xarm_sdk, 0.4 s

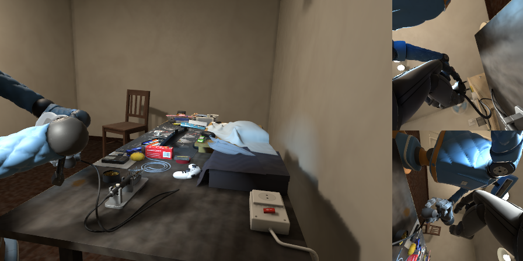R 330 -344 221, 55 76 -35, -70 65 30, 18, tips 17 22 123, 26 70 125, 6 44 75, -13 40 67. L 336 -287 140, 18 -91 -37, 97 22 -7, 15, tips 14 -26 123, 26 -69 124, 6 -45 63, -13 -42 57. Camera 242 -1061 390, 56 80 -21, 82 -56 4
right.set_servo_cartesian([329.7, -344.1, 220.7, 139.7, 62.7, -169.5])
right.set_gripper_position(159)
right.move_thumb(16.7, 22.3, 123.3)
right.move_index(25.6, 70.0, 124.7)
right.move_middle(5.6, 43.7, 74.7)
right.move_ring(-13.1, 40.0, 66.6)
left.set_servo_cartesian([336.1, -287.1, 140.0, -169.7, 67.9, 112.4])
left.set_gripper_position(134)
left.move_thumb(13.9, -25.5, 122.9)
left.move_index(25.5, -69.0, 124.4)
left.move_middle(5.6, -45.2, 63.1)
left.move_ring(-13.5, -42.1, 56.8)

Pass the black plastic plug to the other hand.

right.set_servo_cartesian([329.5, -320.5, 227.3, 134.2, 63.8, -169.3])
right.set_gripper_position(162)
right.move_thumb(16.8, 22.6, 123.6)
right.move_index(25.5, 70.5, 124.8)
right.move_middle(5.6, 43.7, 74.8)
right.move_ring(-13.1, 39.7, 67.2)
left.set_servo_cartesian([354.2, -267.6, 180.0, -146.0, 74.3, 121.9])
left.set_gripper_position(1)
left.move_thumb(19.6, -50.4, 114.9)
left.move_index(23.6, -44.2, 115.4)
left.move_middle(5.6, -45.2, 63.0)
left.move_ring(-13.3, -41.7, 56.9)
